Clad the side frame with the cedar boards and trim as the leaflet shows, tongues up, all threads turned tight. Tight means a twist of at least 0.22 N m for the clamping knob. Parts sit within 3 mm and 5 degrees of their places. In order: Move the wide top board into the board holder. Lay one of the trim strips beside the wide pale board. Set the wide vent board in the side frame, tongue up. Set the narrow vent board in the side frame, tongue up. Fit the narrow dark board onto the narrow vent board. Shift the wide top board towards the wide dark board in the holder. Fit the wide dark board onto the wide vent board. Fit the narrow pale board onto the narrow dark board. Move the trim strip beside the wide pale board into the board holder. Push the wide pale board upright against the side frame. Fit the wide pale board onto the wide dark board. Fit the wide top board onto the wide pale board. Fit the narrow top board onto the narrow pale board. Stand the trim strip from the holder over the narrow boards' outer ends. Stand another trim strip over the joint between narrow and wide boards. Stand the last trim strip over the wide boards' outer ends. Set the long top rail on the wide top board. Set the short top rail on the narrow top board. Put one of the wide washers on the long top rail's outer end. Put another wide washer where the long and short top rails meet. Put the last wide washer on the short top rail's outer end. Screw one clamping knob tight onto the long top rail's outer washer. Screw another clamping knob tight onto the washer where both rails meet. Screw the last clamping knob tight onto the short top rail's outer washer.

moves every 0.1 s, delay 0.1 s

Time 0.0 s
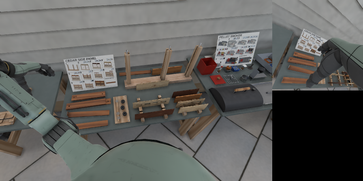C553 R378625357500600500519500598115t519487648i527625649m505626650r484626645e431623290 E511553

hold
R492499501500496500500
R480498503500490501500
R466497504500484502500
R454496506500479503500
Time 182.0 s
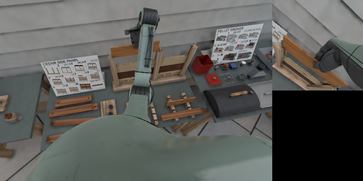C560 R499642413498600497471503596004t520544649i527567651m506566650r484563646e504633318 E476560

R501512499
R500508499
Rt499511497i499491497m500498499
hold
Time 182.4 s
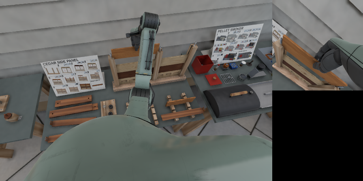C560 R499646413497600497471502596004t520543649i528566650m505566650r484562646e504635316 E476560

hold
hold
R500509500
R500519500
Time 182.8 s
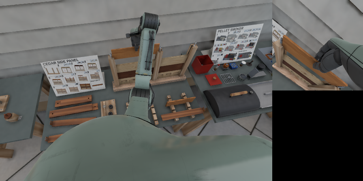C560 R499646413497600497471502596004t519543649i527566650m505566649r484562646e504635316 E476560

R500526500499500499500
R500526500
R500521500
R500514500
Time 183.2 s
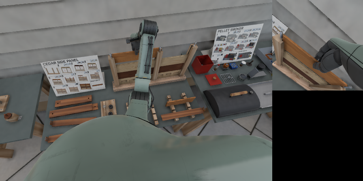C560 R499656413498600496471503596004t519543649i527566650m505566649r484562646e503638313 E476560

R500509500
R500508500
R500505500
hold
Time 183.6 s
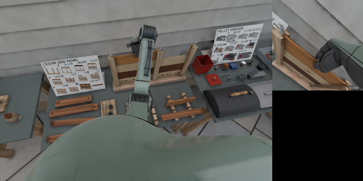C560 R499661413498600496471503596004t519543649i527566650m505565649r484562646e503640311 E476560

hold
Rt500506498i500496498r500499499
R500501500t500499500i500499500m500499500r500499500
Ri500501500m500501500r500501500
hold
Rt500500499i500501500m500502500r500502500
Rt500499500i500501500m500502500r500502500
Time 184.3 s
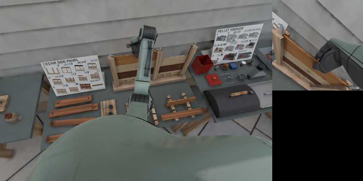C560 R499662413498600496471503596007t519541649i527568651m505566649r484563646e503640311 E476560

Rt500495500i500506500m500505500r500505500
Rt500493500i500510500m500509501r500512500
R500498500t500495500i500508500r500512500
R500489500t500498500
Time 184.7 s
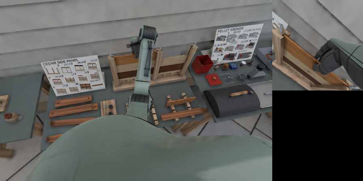C560 R499661413498600496471503596021t519535649i527576651m505575650r484574646e503640311 E476560

R500477499m500502500
R507469494
R516469488500501500500
R528483480501501500500
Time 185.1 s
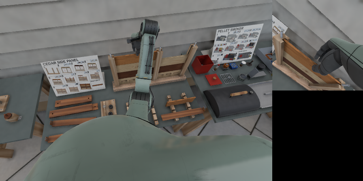C560 R503650411498600497472503596023t519535649i527577651m505576650r484577646e505637313 E476560

R538502473i500499499
R542517471500501499500
R542524473
R540527475500501500500
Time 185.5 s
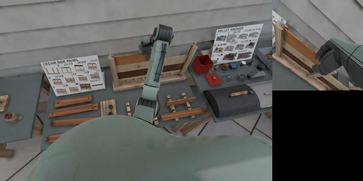C560 R517653400499600498473502596022t519535649i527576650m505577650r484577646e510642306 E476560

R539529476
R539530478
R539531479500501499500
R539531479
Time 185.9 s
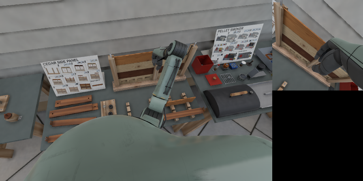C560 R537668389499600499474501597022t519535649i527576650m505577650r484577646e517649293 E476560

R538531478
R539531479500501500500
R539532479
R539532480501501499500
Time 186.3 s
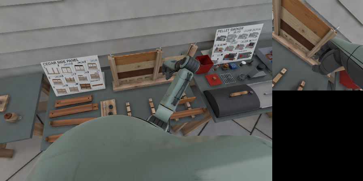C560 R552680381499600499475501597022t519535649i527576650m505577650r484577646e521652287 E476560

R538532480
R538532479500501499500
R538531480
R538532480500501499500
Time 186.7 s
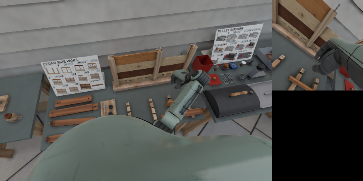C560 R569694371499600499476500597022t519535649i527576650m505577650r484577646e525653281 E476560

R538533480
R534536482
R529539485500501499500
R518536490
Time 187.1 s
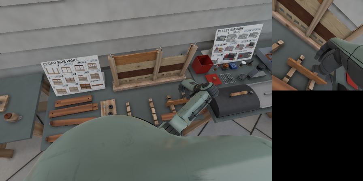C560 R586712362499600500477500597022t519535649i527576650m505577650r484577646e534650278 E476560

R507529495
R501516499
R499505500
hold
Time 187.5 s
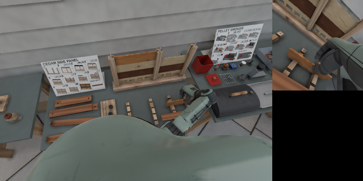C560 R588720361500600499477500597022t519535649i527576650m505577650r484577646e535650278 E476560

R500500500
hold
R500500501t500503499m500499500r500499500
R499508500t500506499i500497500m500495500r500495500
R499519500t500506500
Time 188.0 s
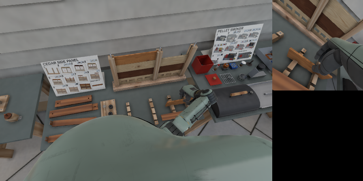C560 R588721361500600500477500597021t519536649i527576650m505576650r484576646e535650279 E476560

R499524499i500496500m500495500r500495500
R499522499t500503500i500496500m500495500r500495500
R499514499t500505500i500496500m500495500r500495500
R500505500500500501500t500505500i500496500m500495500r500494500
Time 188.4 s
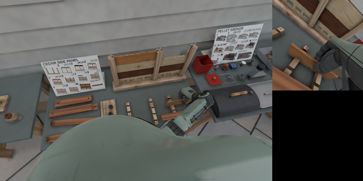C560 R588731361500600499477501597009t519542649i527571650m505569650r484570646e537648280 E476560

Rt500504500i500496500m500495500r500494500
R500500500501500499500t500499499i500496500m500500499
R500500500501500499500i500495500r500500499
R500500500500500501500t500507498i500500499m500498499r500498499
